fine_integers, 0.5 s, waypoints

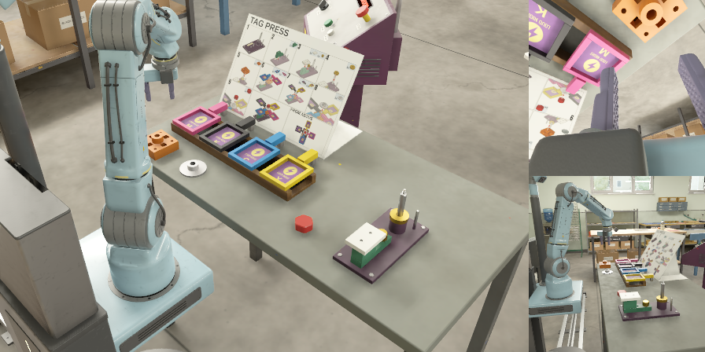R 379 267 186, 4 4 -100, -80 61 -1, 50. Base. Camera -394 -836 952, 56 55 -62, 70 -72 0
37865,26667,18628,-13712,27647,318,4956,0,0,0

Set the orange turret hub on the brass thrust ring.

37114,29992,7376,-15162,27536,8,4956,3,-12,-1
